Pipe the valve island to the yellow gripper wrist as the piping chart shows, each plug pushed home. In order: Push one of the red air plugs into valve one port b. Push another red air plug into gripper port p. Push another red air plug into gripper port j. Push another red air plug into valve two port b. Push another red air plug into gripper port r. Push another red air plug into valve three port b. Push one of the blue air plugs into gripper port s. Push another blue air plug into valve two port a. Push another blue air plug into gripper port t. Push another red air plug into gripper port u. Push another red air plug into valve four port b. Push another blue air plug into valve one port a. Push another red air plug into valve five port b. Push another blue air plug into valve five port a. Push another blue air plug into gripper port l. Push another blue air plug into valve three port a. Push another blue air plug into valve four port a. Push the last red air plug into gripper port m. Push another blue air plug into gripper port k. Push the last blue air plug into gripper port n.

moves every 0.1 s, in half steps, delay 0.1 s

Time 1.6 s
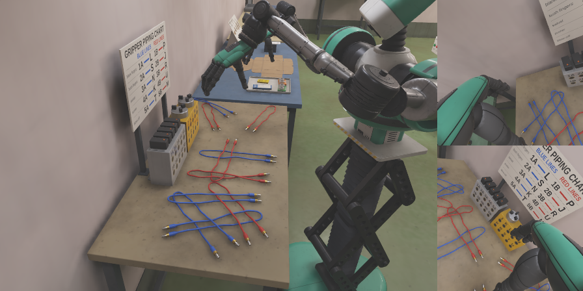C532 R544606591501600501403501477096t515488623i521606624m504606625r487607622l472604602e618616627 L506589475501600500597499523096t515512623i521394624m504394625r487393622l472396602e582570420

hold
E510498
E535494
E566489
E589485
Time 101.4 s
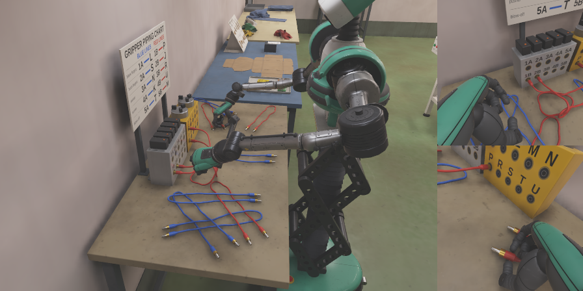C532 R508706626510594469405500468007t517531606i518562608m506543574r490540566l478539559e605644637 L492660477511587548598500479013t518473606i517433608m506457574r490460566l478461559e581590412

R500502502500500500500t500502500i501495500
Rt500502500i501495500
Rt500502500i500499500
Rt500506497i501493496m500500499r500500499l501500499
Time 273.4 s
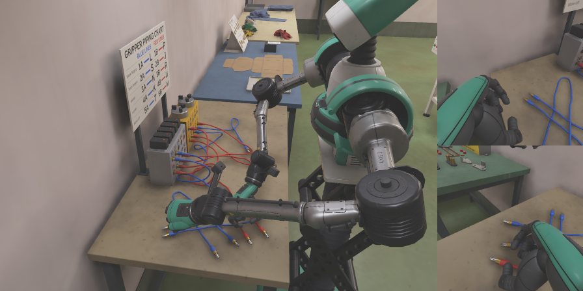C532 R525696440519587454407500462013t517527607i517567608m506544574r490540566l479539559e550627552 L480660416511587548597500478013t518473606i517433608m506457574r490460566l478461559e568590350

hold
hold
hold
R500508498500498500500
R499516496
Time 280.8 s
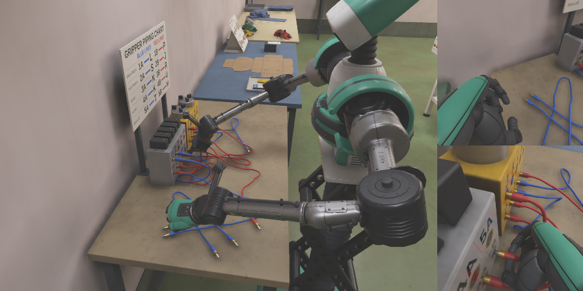C532 R472696553450586493524521595002t517534606i519556608m506545562r490543556l478542551e561628570 L480660416511587548597500478013t518473606i517433608m506457574r490460566l478461559e568590350

Rt504522486i505478484
hold
hold
R496498501
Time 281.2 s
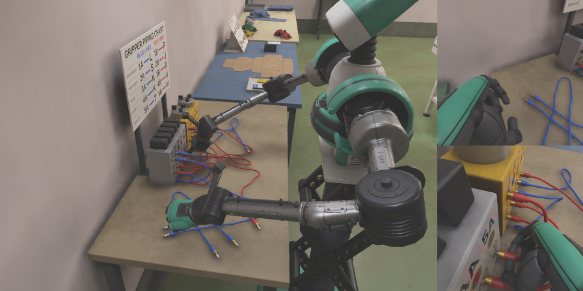C532 R471696553450586493524521595001t517534606i519556608m506545562r490543556l478542551e561628570 L480660416511587548598500478013t518473606i517433608m506457574r490460566l478461559e568590350

R494496501500502502500
R488496502
R482498504500502500500
R476496505500504500500
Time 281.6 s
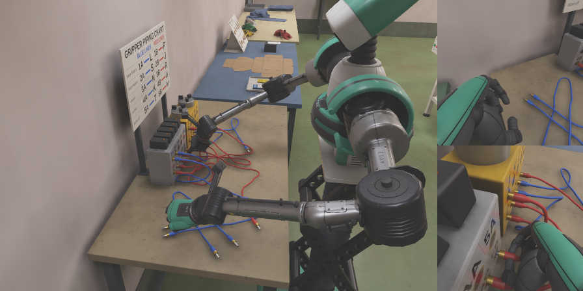C532 R470696553450586494526521594001t516535606i519556608m506545562r490543556l478542551e560628568 L480660416511587548597500478013t518473606i517433608m506457574r490460566l478461559e568590350

R471496506498504502500
R469496506498504502500
R474498503
R484496503500498502500
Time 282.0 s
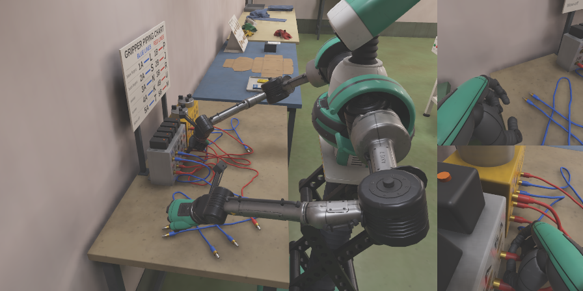C532 R468696553450586495529522593001t514535605i518556608m506545562r490543556l478542551e558628566 L481660416511587548597500478013t518473606i517433608m506457574r490460566l478461559e568590350

R496496501500496502500
R502496500500496500500e505492513
R504496499500494500500
R504496497
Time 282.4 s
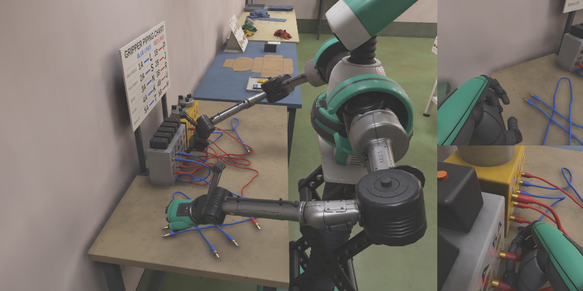C532 R469696553449586494525522594001t515535606i519556608m506545562r490543556l478542551e559627569 L480660416511587548598500478013t518473606i517433608m506457574r490460566l478461559e568590350

hold
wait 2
Ri505479484
Rt503515492i503486490m500499503r500499502l501500501
Rt502504497i500499496m500499506r500498506l501498505
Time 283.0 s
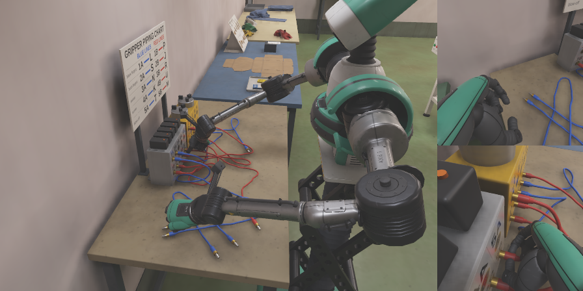C532 R469696553450586493525522594001t516535606i519556608m506545563r490543556l478542551e560627569 L480660416511587548597500478013t518473606i517433608m506457574r490460566l478461559e568590350

Rt502496501i499507499m500499510l501496506
R502498500t502494501i499508499m500499506l501498506
Rt501494502i499506500m500500503r500500503l500499504
Rt500497500m500500502r500500503
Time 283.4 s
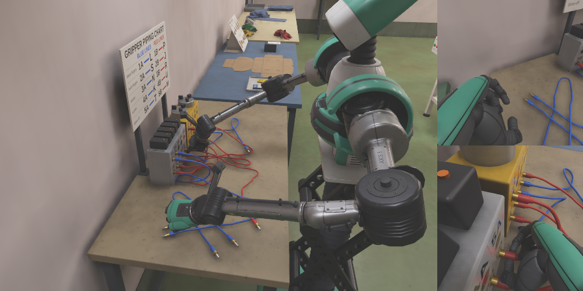C532 R469696553449586493525522594010t518530607i518564607m506544571r490541562l479539558e560627569 L480660416511587548598500478013t518473606i517433608m506457574r490460566l478461559e568590350

Rt500500499i500500501r500500504l500500502
Ri500499500m500500502r500499504
Rr500499504l501500501
R502498502500498500500m500500501r500499504
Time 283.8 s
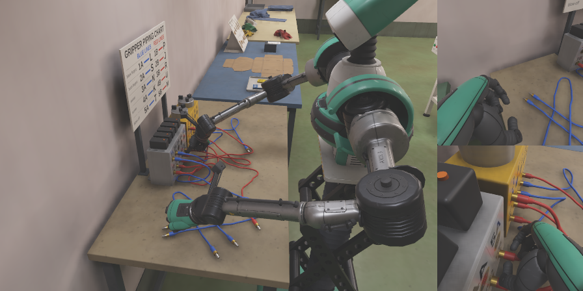C532 R469696553449586493525522594010t518529606i518565608m506544573r490540566l478539560e560627569 L480660416511587548598500478013t518473606i517433608m506457574r490460566l478461559e568590350

R508492500500496502500
R518486498501490504500
R534474495501482506500
R548462494501474506500t500498500i500502500r500500497
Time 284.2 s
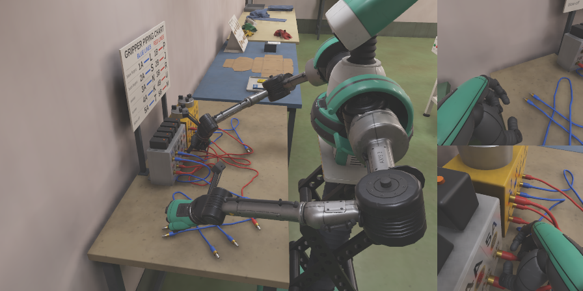C532 R473692552448585490517522596010t518530606i518565608m506543574r490540569l479539560e564627574 L480660416511587548597500478013t518473606i517433608m506457574r490460566l478461559e568590350

R560456496504466507500r500501497
R567458501504458507500r500500498
R569466510503450504500r500500499e580452574
R569476519504446499500r500500499
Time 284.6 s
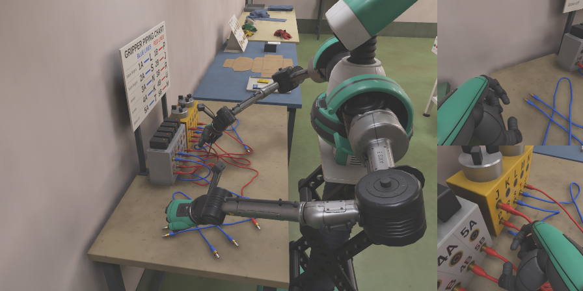C532 R485685551448583479492520598012t518528606i518566608m506543574r490540567l479539560e579620589 L480660416511587548597500478013t518473606i517433608m506457574r490460566l478461559e568590350

R568480523506444499500
R568484523508444498500
R566482525508444500500
R564482526506444501500
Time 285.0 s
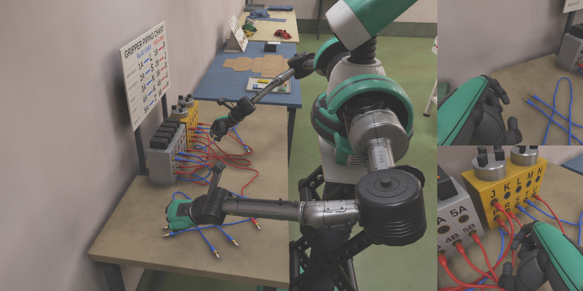C532 R500680556461585464454516587012t518528606i518567608m506544574r490540566l479539560e598607600 L480660416511587548597500478013t518473606i517433608m506457574r490460566l478461559e568590350

R564486526506442501500
R562490526507442503500
R558496527505444503500
R548502527503446504500
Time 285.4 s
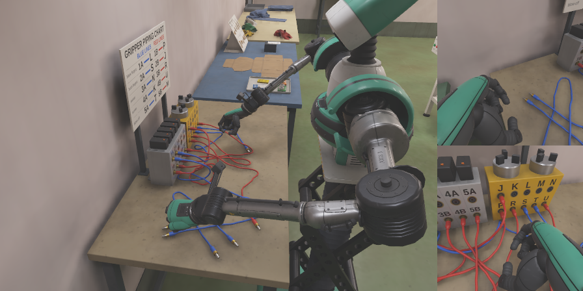C532 R514678561477586455422511562012t518528606i518567608m506544574r490540566l479539560e614594603 L480660416511587548597500478013t518473606i517433608m506457574r490460566l478461559e568590350

R535506523503456504500
R524506520501466504500
R522508516501470504500
R519508514501470504500
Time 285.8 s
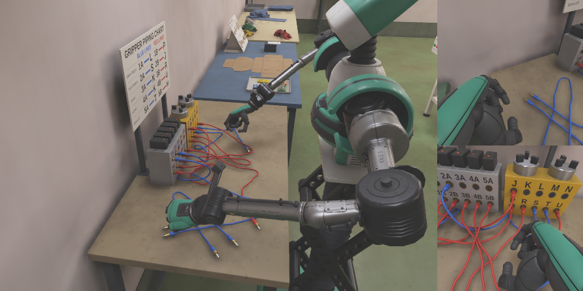C532 R523679565490586451406508533012t518528606i518567608m506544574r490540566l479539560e619590602 L480660416511587548597500478013t518473606i517433608m506457574r490460566l478461559e568590350

R519508514500472502500
R517506513500474502500
R519506513501474504500
R518506511501474504500
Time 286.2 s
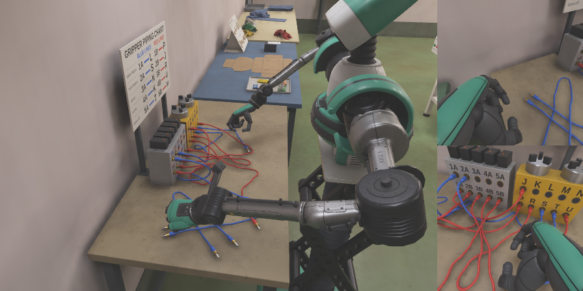C532 R527681568498587450401506514012t518528606i518567608m506544574r490540566l479539560e619589602 L480660416511587548597500478013t518473606i517433608m506457574r490460566l478461559e568590350

R524508516501468504500
R530512518501456506500
R531518520499454506500
R528528519499460506500
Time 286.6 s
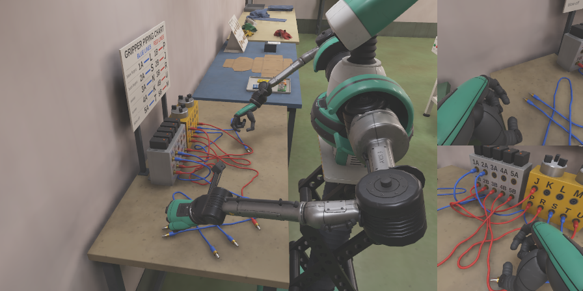C532 R532683572507587451401503490012t518528606i518567608m506544574r490540566l479539560e618591602 L480660416511587548597500478013t518473606i517433608m506457574r490460566l478461559e568590350

R521540514499470504500
R509552506498484502500
R502550502500494500500
R502538500
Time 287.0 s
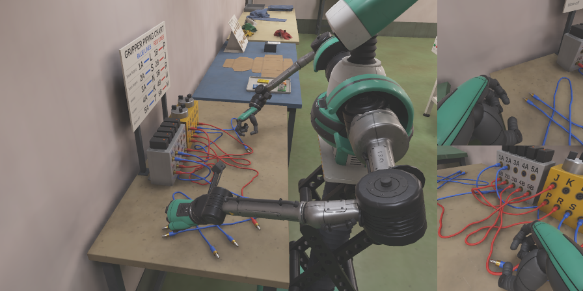C532 R536692574513587452404500473012t518528606i518567608m506544574r490540566l479539560e613596603 L480660416511587548598500478013t518473606i517433608m506457574r490460566l478461559e568590350

R500522500
R500510500
hold
hold
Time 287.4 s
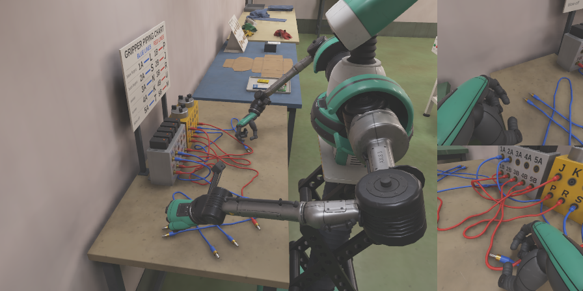C532 R536697574514587452404500472012t518528606i518567608m506544574r490540566l479539560e612598602 L480660416511587548597500478013t518473606i517433608m506457574r490460566l478461559e568590350

hold
R498506498500498500500
R495516495500496498500
R492526489500494498500
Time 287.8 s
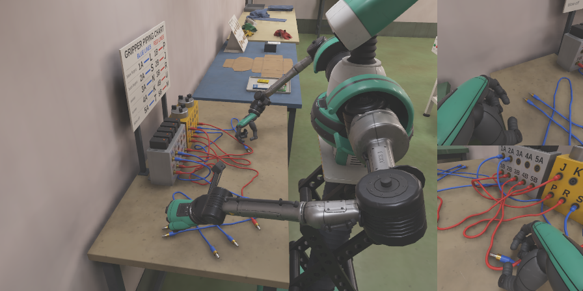C532 R536698574515587452404501471012t518528606i518567608m506544574r490540566l479539560e611599602 L480660416511587548598500478013t518473606i517433608m506457574r490460566l478461559e568590350

R489532488498492498500
R492530489498494498500
R495526495500496498500t500503500i500497500
R498518498t500505500i500495500
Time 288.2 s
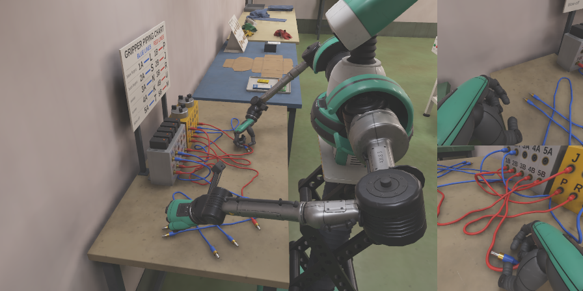C532 R534705572518586452406502467011t518529606i518565608m506543574r490540566l479539560e606605601 L480660416511587548597500478013t518473606i517433608m506457574r490460566l478461559e568590350

R500512498
Ri500495500
Rt499498500i501495500
R500506498i501495500
